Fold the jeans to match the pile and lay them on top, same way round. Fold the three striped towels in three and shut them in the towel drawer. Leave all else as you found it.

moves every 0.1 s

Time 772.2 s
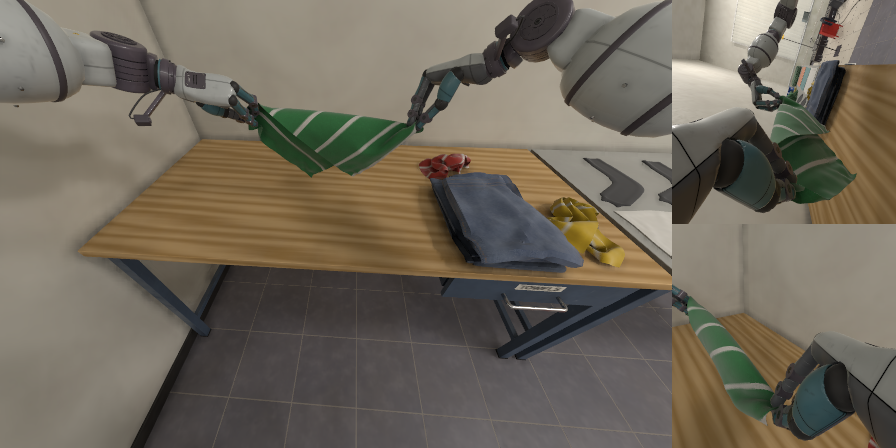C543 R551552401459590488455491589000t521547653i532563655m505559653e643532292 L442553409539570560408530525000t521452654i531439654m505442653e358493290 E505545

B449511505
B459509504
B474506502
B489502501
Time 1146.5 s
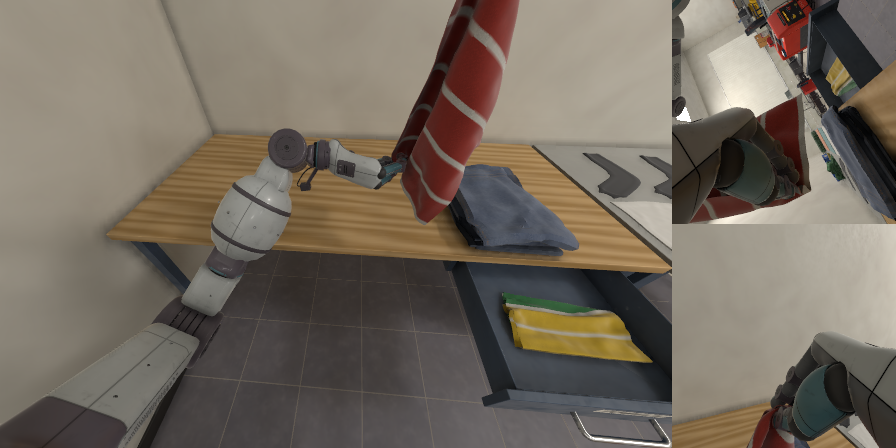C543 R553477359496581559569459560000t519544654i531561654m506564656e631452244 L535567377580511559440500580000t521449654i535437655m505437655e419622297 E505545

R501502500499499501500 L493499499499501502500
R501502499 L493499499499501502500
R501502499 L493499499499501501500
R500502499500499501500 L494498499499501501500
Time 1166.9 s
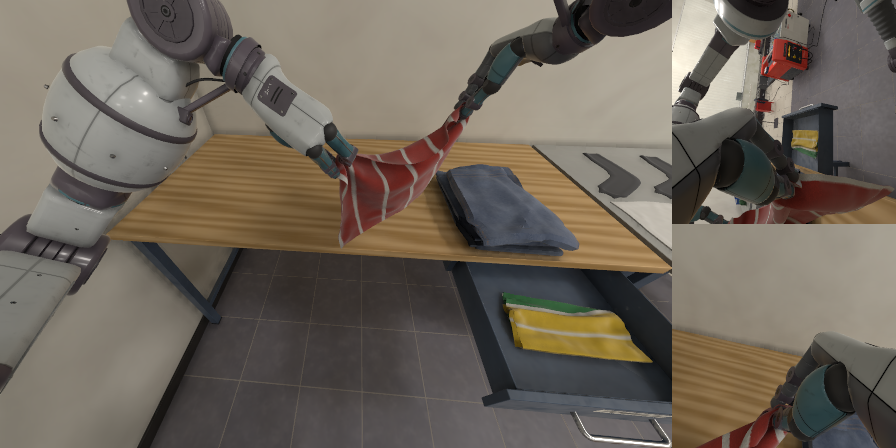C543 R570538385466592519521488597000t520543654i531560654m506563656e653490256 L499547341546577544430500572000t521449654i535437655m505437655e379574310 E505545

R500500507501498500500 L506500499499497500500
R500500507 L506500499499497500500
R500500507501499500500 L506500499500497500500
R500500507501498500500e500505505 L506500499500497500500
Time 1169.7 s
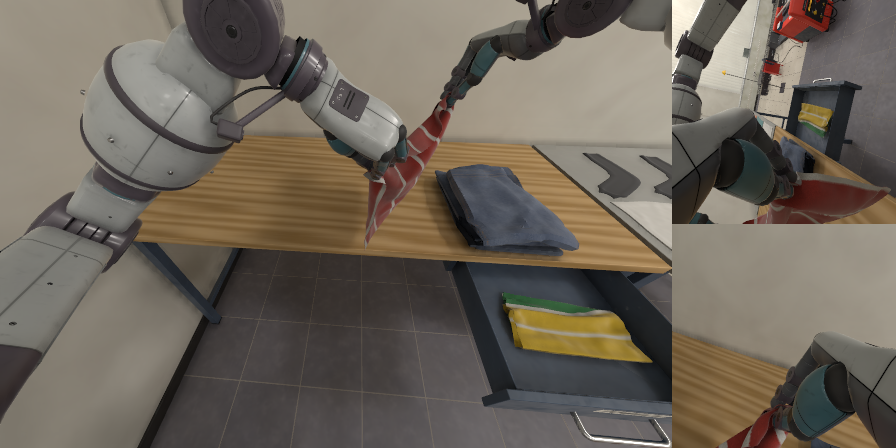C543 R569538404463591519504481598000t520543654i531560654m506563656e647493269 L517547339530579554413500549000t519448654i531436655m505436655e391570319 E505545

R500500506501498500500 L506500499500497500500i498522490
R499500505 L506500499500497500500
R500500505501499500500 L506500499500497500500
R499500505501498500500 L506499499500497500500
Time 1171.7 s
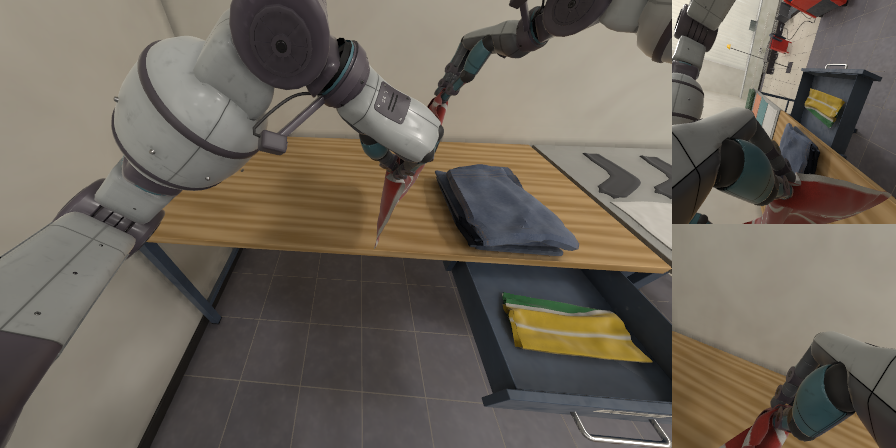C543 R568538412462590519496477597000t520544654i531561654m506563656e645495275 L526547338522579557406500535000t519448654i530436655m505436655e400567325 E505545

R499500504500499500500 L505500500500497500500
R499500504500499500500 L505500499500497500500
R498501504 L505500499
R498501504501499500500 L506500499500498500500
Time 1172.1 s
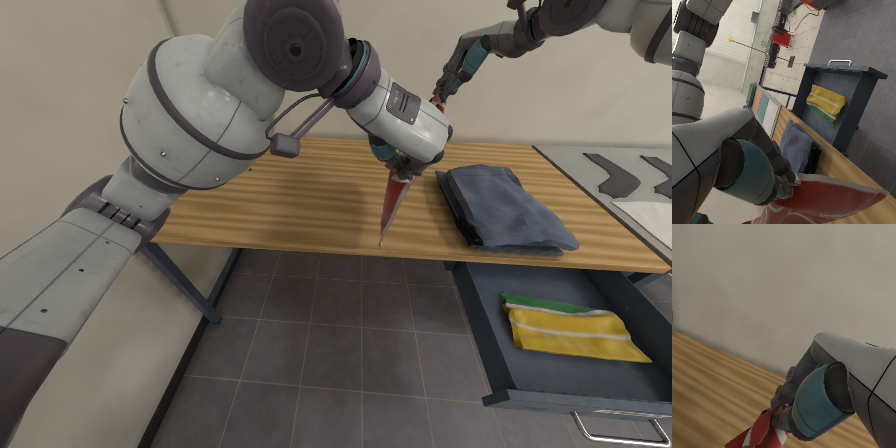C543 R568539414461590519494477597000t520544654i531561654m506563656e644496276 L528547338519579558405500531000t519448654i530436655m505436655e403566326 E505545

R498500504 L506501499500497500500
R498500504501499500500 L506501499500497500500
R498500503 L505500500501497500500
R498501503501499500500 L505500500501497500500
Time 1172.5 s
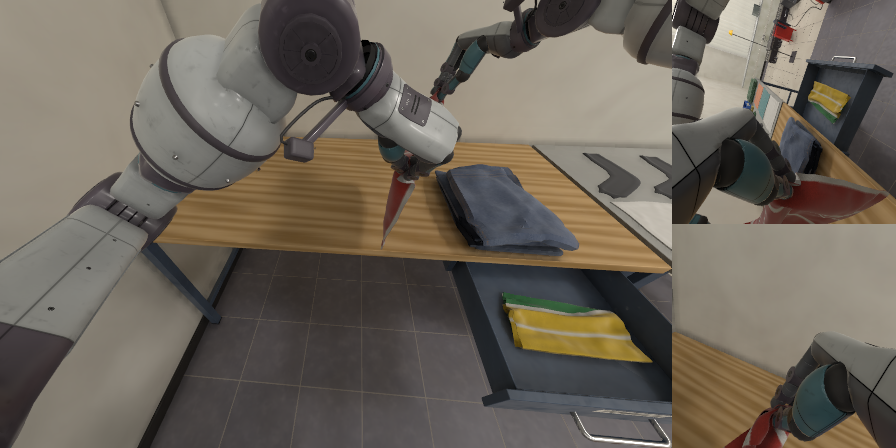C543 R567539416461590520493476597000t520544654i531561654m506563656e643496278 L530548338516579559404500527000t519448654i530436655m505436655e406566327 E505545

R497501504 L506500499500497499500
R497501504500499500500 L506500499500497499500
R497501503500499500500 L505501499500497500500
R498501503501499501500 L505501499500497500500
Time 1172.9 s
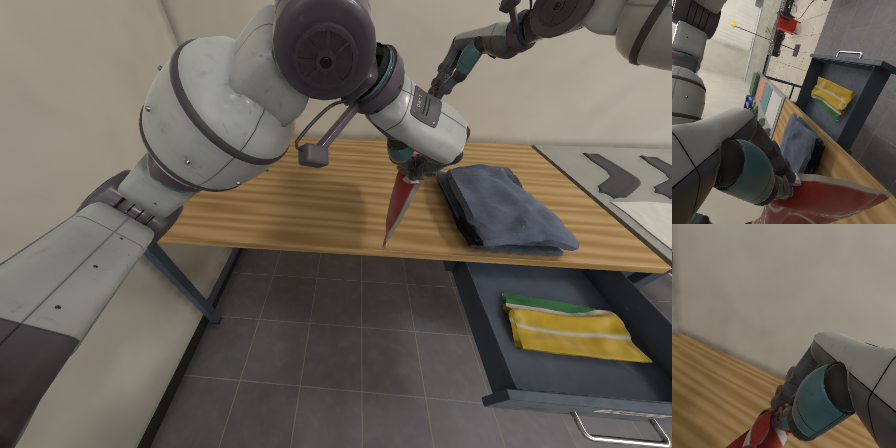C543 R566539417461590519492476597000t520544654i531561654m506563656e642497279 L533548337514579560403500522000t519448654i530436655m505436655e408565329 E505545

R498501503501499500500 L506500499500497500500
R498501503501499500500 L506500500500497500500
R497501503 L505501499500497500500
R497502503500499500500 L505501499500497500500
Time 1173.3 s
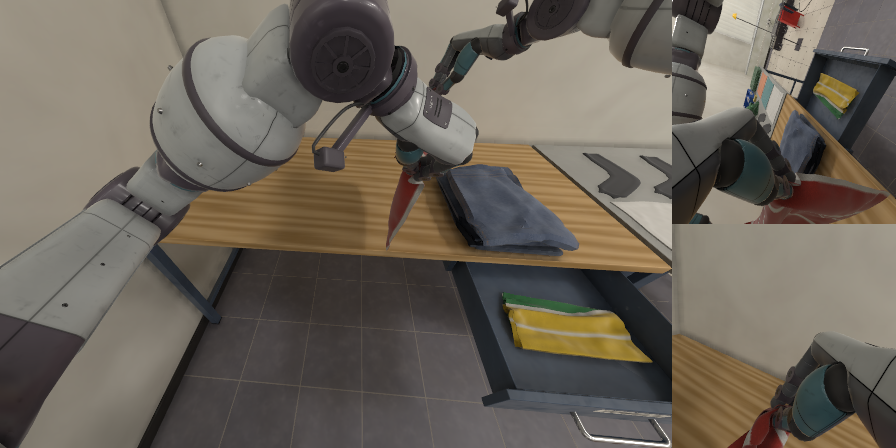C543 R564540418460590520491474596000t520544654i531561654m506563656e641498280 L535548337511579560402500518000t519448654i530436655m505436655e411565330 E505545

R496501503500498500500 L506501500
R496501503 L506501500500498500500
R497501503501499500500 L505501500500497500500
R497501503 L505500499501497500500
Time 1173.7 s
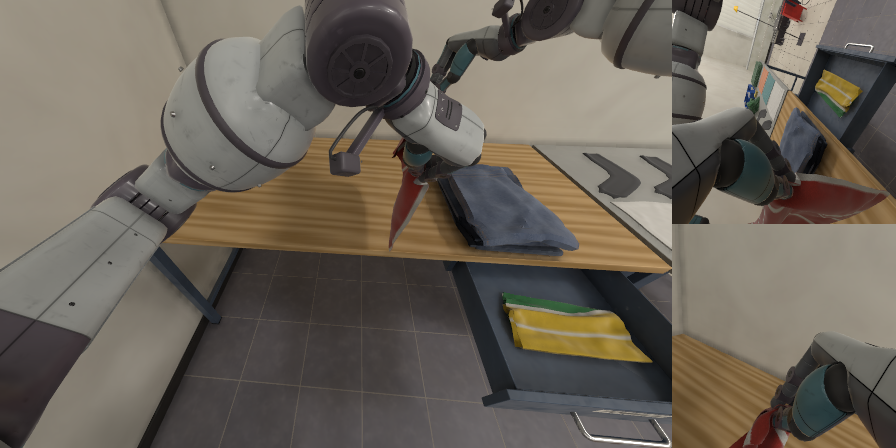C543 R563540420460590520489474596000t520544654i531561654m506563655e640498282 L537549337509579560401500515000t519448654i530436655m505436655e414564331 E505545

R497501503501499500500 L505500499501497500500
R496501503 L506500499500497500500
R496501502 L506501500500497500500
R496502502501499500500 L505501500500497500500
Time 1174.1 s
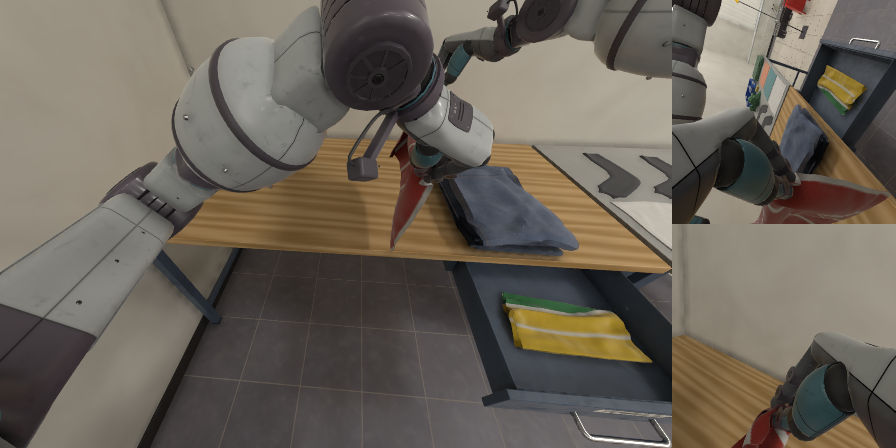C543 R561541421460589520488473596000t520544654i531561654m506563655e639499283 L540549337506579561401500510000t519448654i530436655m505436655e418563332 E505545

R497501502 L505501499500497500500
R497501503500499501500 L505501499500497500500
R497501503500499501500 L506501499500497500500
R496502502501499500500 L505501500500497500500
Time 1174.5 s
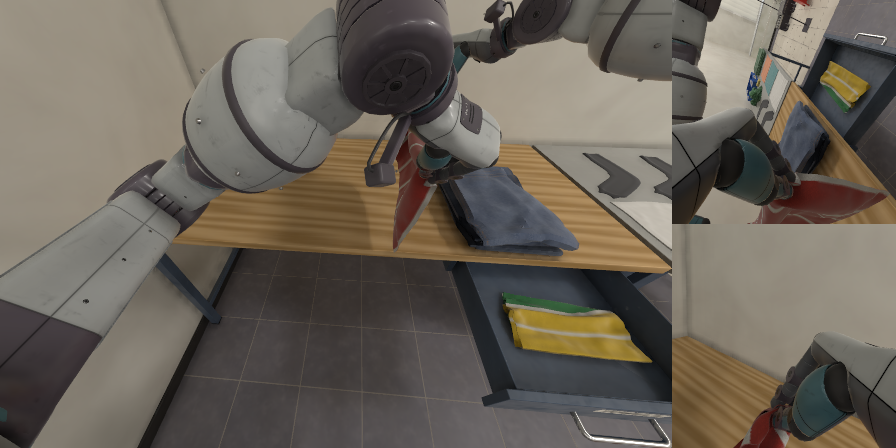C543 R560541422459589520486473595000t520544654i531561654m506563655e639500285 L542549337504579561400500506000t519448654i530436655m505436655e421563333 E505545

R495501502501499500500 L505501500500497500500
R495501501501499500500 L505500499500497500500
R496501502 L505500499501497500500
R497501502500499500500 L505501500
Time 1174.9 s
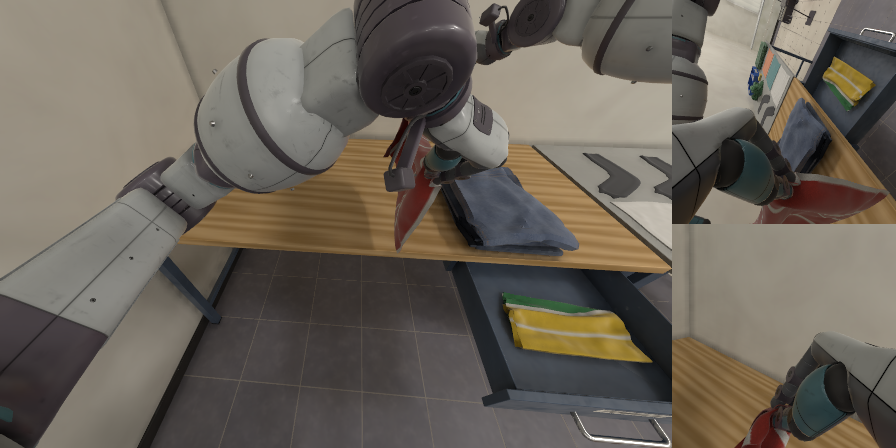C543 R558542423459589520485471595000t520544654i531561654m506563655e638500286 L544549337501579561400500501000t519448654i529436655m505436655e424562334 E505545

R497501501500499500500 L505501500500498500500
R498501501
L502500499
hold
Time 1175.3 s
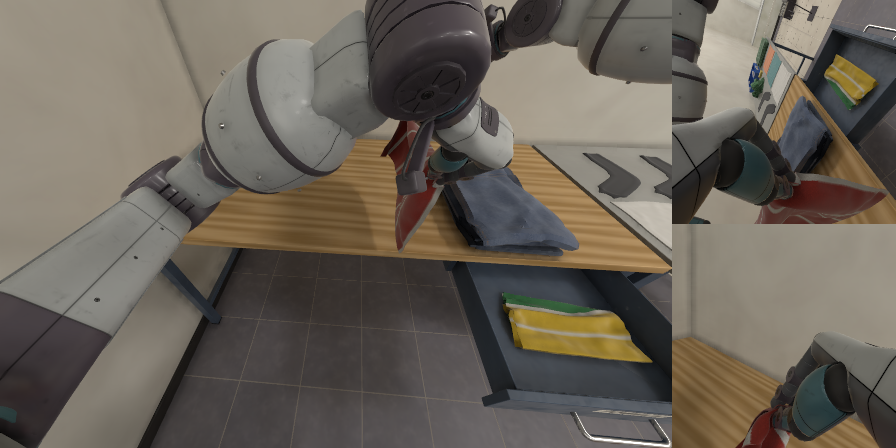C543 R557542423459589520484471595000t520544654i531561654m506563655e638501286 L545550337500579561400500500000t519448654i529436655m505436655e426562334 E505545

hold
R500500500
R500500500500499500500
hold
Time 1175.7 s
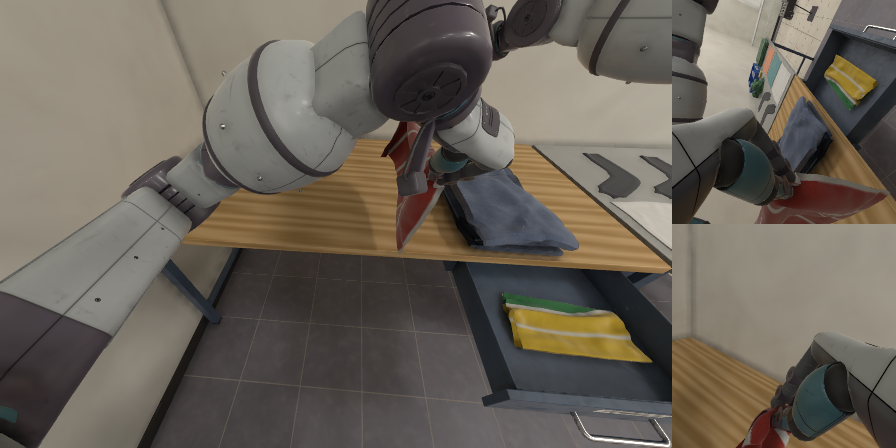C543 R557542423459589520484471594000t520544654i531561654m506563655e638501286 L545550337500579561400500500000t519448654i529436655m505436655e426562334 E505545

R500501500500500500500
R500500500
hold
hold
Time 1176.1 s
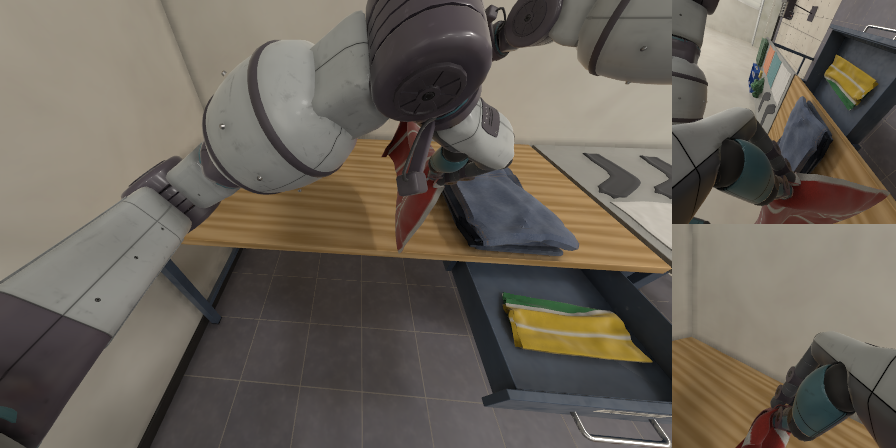C543 R557542423459589520484471594000t520544654i531561654m506563655e638501286 L545550337500579561400500500000t519448654i529436655m505436655e426562334 E505545

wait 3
R500501500
R501502500 L501501501
R502503501 L503502501
R503504501 L504503501
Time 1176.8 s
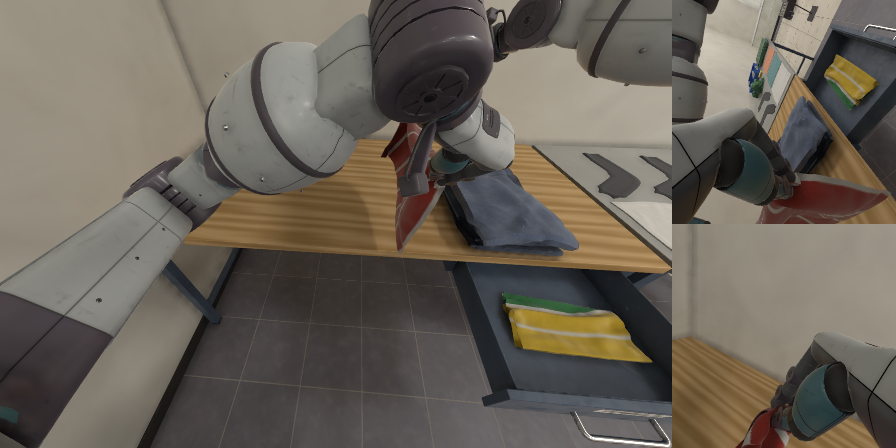C543 R558543423459589520484471594000t520544654i531561654m506563655e638501287 L546550337500579561400500500000t519448654i529436655m505436655e427562334 E505545

R504505501501500500500 L504503501
R504504501 L503503502
R503504501 L503503501
R502504501 L503503501
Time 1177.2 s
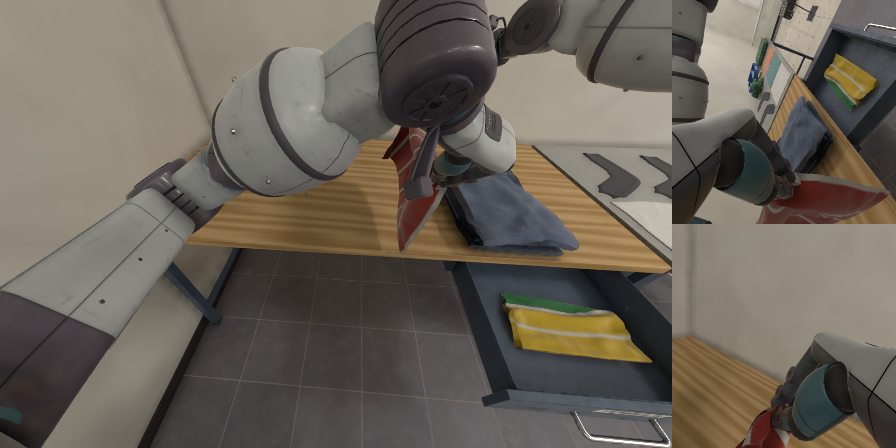C543 R559545424459589521484471594000t520544654i531561654m506563655e638503286 L547552337500579561400500500000t519448654i529436655m505436655e427563334 E505545

R502504501 L503503501
R502504501 L503503502500499500500
R502504501501500500500 L503503501
R503505501 L503503501
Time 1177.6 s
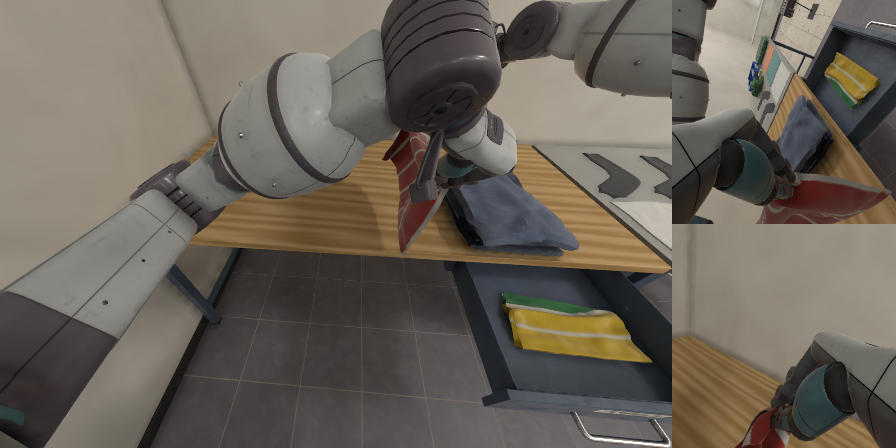C543 R560547424459589521484470594000t520544654i531561654m506563655e639504286 L549553338499579561400500499000t519448654i529436655m505436655e428563334 E505545

R503505500 L502503501
R502505501 L502503501
R501504501 L502503501
R501504501 L502503501
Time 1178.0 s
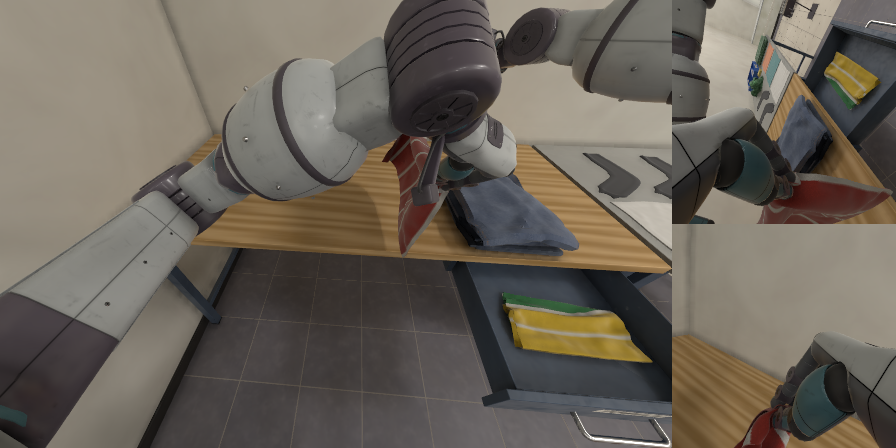C543 R561549425459589521484470594000t520544654i531561654m506563655e639505286 L549554339499579561400500499000t519448654i529436655m505436655e429564334 E505545

R502504501501500500500 L502503501
R502504501 L502502501
R502504501 L502502501
R502504501 L501503501
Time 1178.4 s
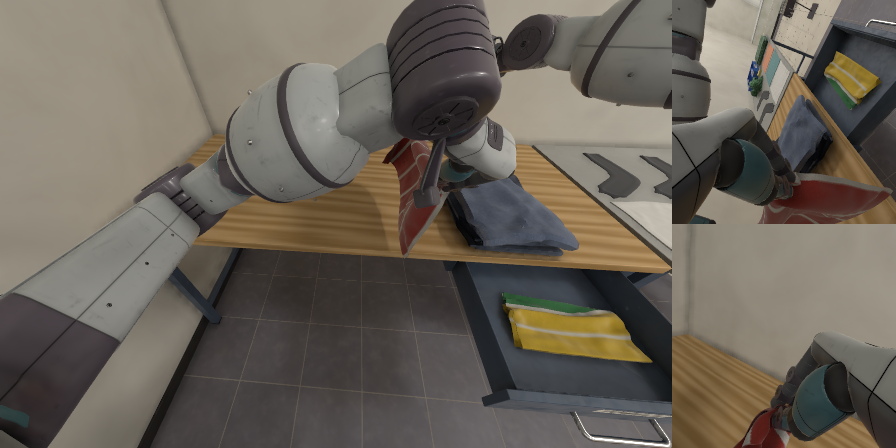C543 R561550425459588522484469594000t520544654i531561654m506563655e639506286 L550555339499579561400500499000t519448654i529436655m505436655e429565334 E505545

R501504500 L501504501
R501504500 L501503501
R501504501501500501500 L501503501
R501505501 L501503501
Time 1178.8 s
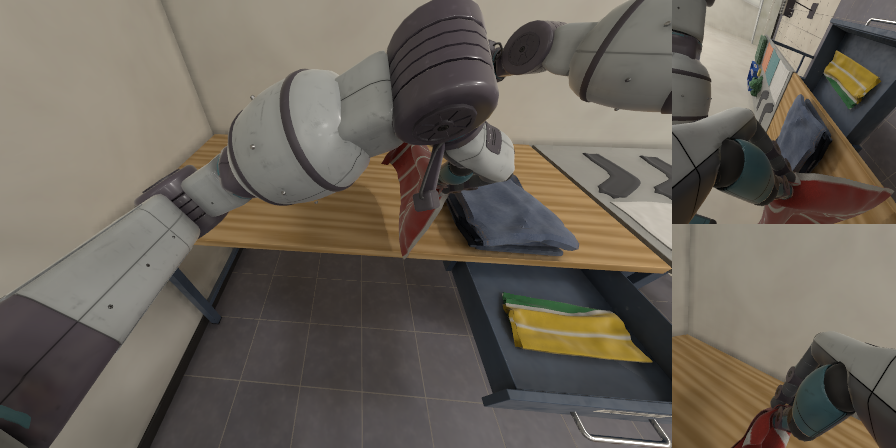C543 R562552425458588523484468593000t520544654i531561654m506563655e640507286 L551557340499579561400500499000t519448654i529436655m505436655e429566334 E505545

R501505501 L501503501
R500504501 L501503501
R500504501 L500503501
R500504500 L500503501
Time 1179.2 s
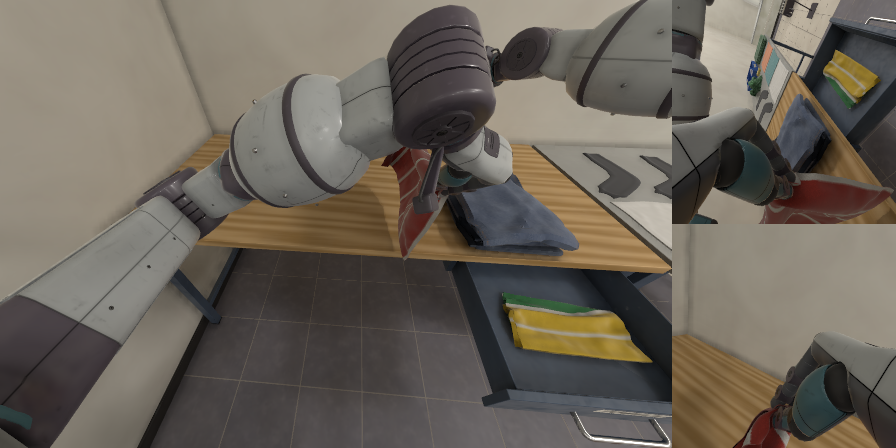C543 R562554426458588523484468593000t520544654i531561654m506563655e640508287 L551558340499579561400500499000t519448654i529436655m505436655e429566333 E505545

R501504500 L500503501
R501504501501500500500 L501504501
R500504501 L501504501
R500504501 L500503501
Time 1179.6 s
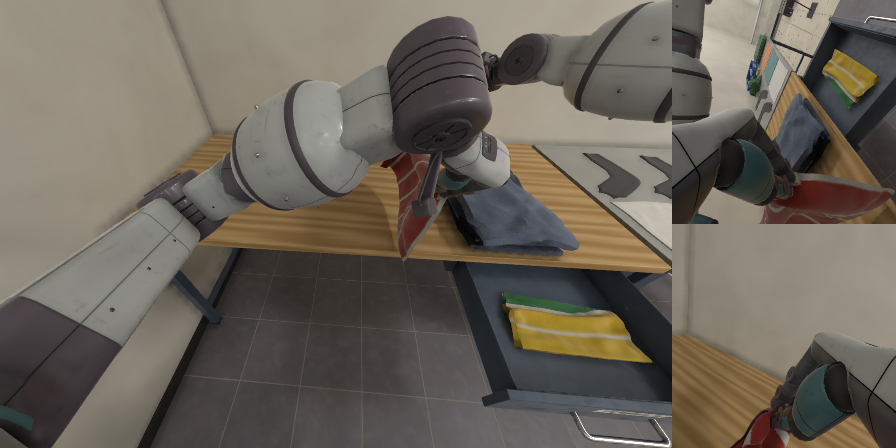C543 R562556426458588523484467593000t520544654i531561654m506563655e640509287 L551560340499579561400500499000t519448654i529436655m505436655e429567333 E505545

R500504501 L499503501
R499504501e501507501 L499503501
R499504501501499500500e501507501 L499503501
R499505500e500504501 L499503501e496499500
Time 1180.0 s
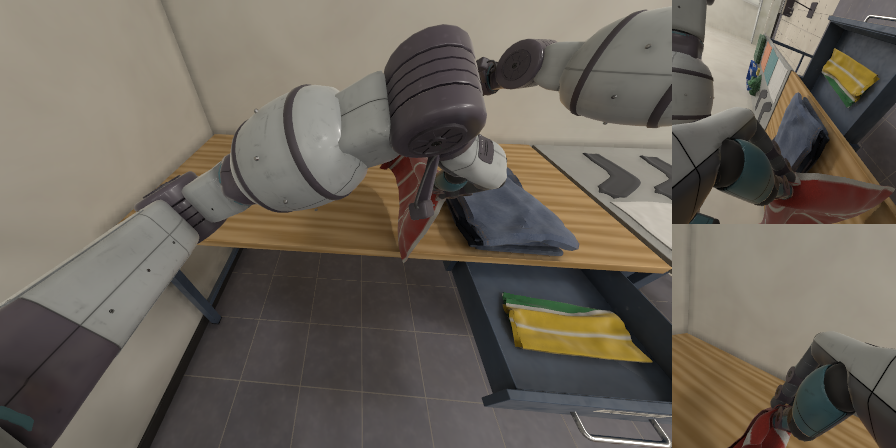C543 R562558426458588524484467593000t520544654i531561654m506563655e640511287 L551561341499579561400500499000t519448654i529436655m505436655e428568333 E505545

R499504501e500503501 L499504501
R499504501 L499503501
R499504501 L498504501
R498505500 L498504501
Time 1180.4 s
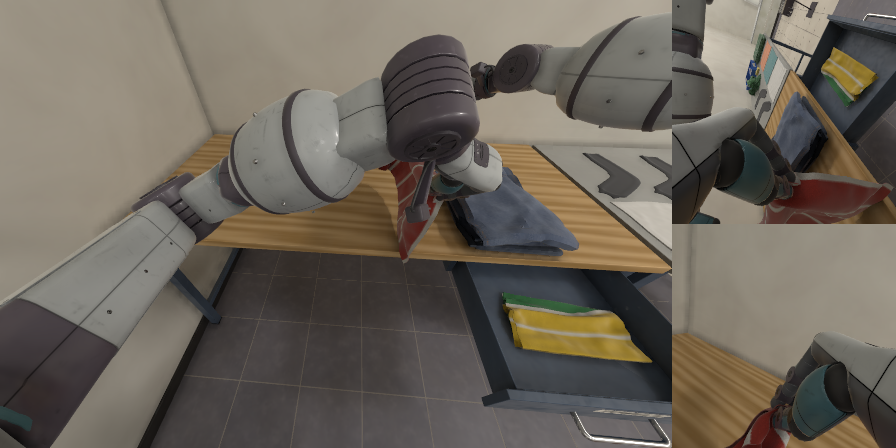C543 R562559427458587524483467593000t520544654i531561654m506563655e640512288 L550562341499579561400500499000t519448654i529436655m505436655e427569332 E505545

R498505500 L498504501
R498504501 L498503501
R498504501501499500500 L498503501
R498505501 L498503500
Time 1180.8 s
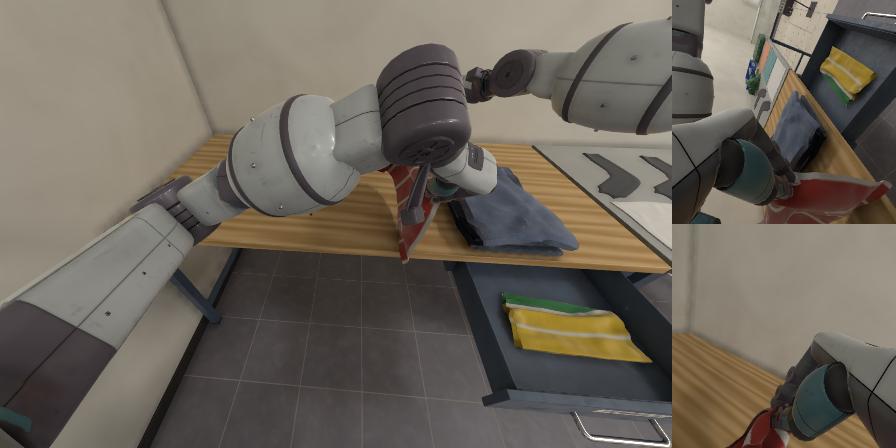C543 R561562427458587524482466592000t520544654i531561654m506563655e640512288 L549564342499579561400500499000t519448654i529436655m505436655e425570332 E505545

R498505501 L498504500
R498503501 L498504501
R497504500 L498504501
R497504500 L497503501
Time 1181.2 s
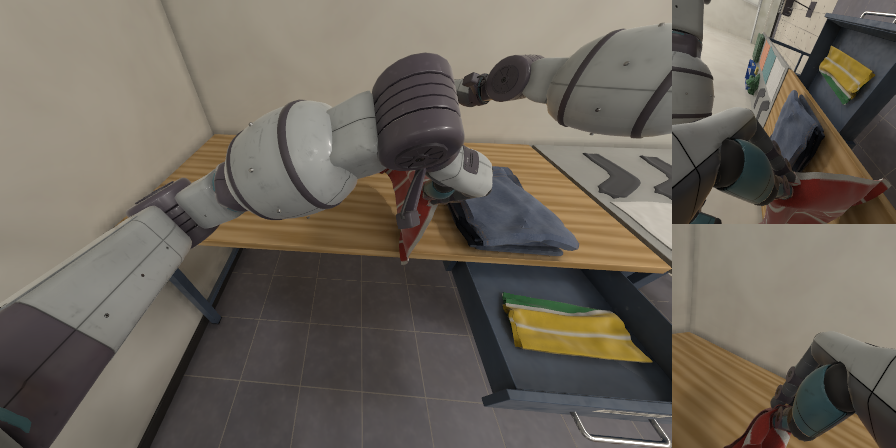C543 R560563427457587524483466592000t520544654i531561654m506563655e639513289 L549565342499579561400500499000t519448654i529436655m505436655e424571331 E505545

L498502501
hold
hold
hold
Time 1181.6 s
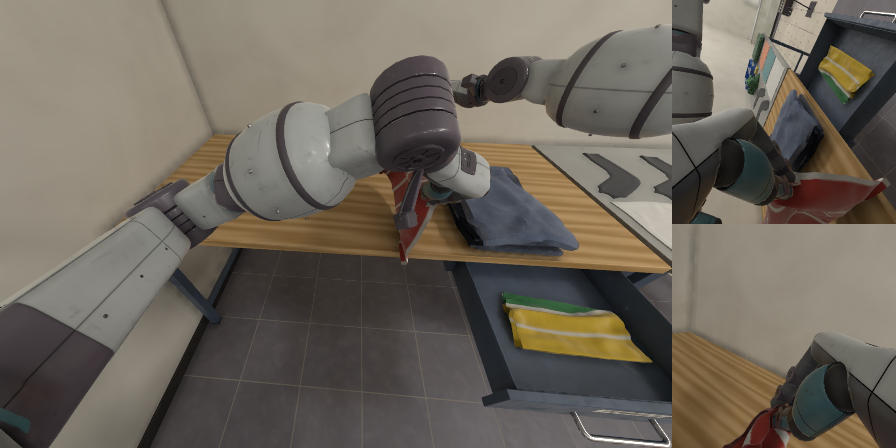C543 R559564427457587524482466592000t520544654i531561654m506563655e639513289 L548566342499579561400500499000t519448654i529436655m505436655e423571331 E505545

R499502501 L499502500
R498504501 L498503500
R497505501500499500500 L497504501
R497504501 L497503501
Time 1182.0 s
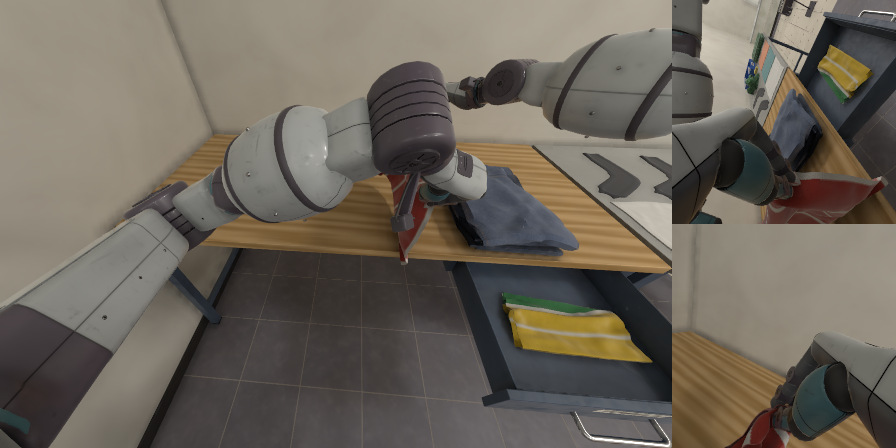C543 R559565428457587524482466592000t520544654i531561654m506563655e639514290 L547567343499579561400500499000t519448654i529436655m505436655e422572331 E505545

R497504501 L497504501
R497504500501500500500 L497503501
R497504500 L497503501
R497504500 L497503501
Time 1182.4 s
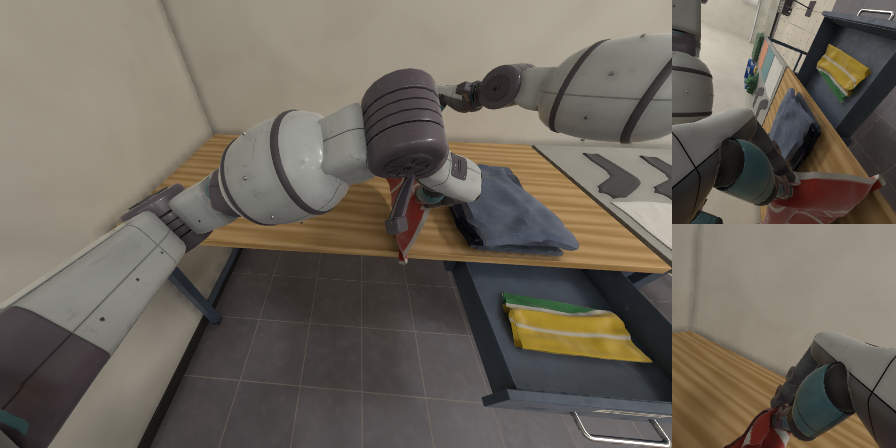C543 R558567428457587525482465592000t520544654i531561654m506563655e638514290 L546569343499579561400500499000t519448654i529436655m505436655e421573330 E505545

R497504501 L497504501
R498504501 L497504501
R498504501 L497504500
R498504500501499501500 L497504500
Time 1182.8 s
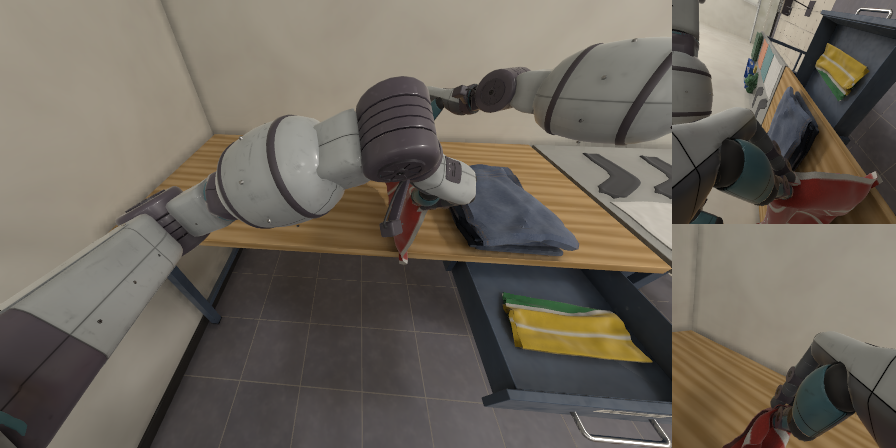C543 R556569428457587525482465592000t520544654i531561654m506563655e638514291 L545570343499579561400500499000t519448654i529436655m505436655e419574329 E505545

R497504500 L497503501
R498504500 L497503501
R497503501 L497503500
R498503500 L497504500
